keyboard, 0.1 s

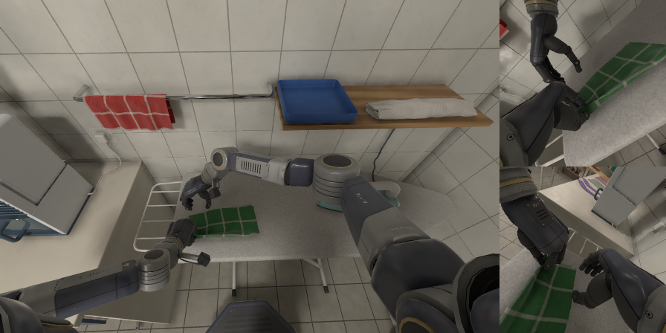R -182 637 347, 1 99 -14, -100 0 -4, 46, tips 15 17 124, 21 77 126, 4 77 125, -12 78 122, -28 80 109. L -194 681 253, 1 99 15, -4 15 -99, 0, tips 18 -45 122, 22 -56 126, 5 -49 124, -12 -44 120, -27 -53 109. Base. Camera 1583, 0 77 64, 100 0 0

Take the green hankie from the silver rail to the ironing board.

L> f1
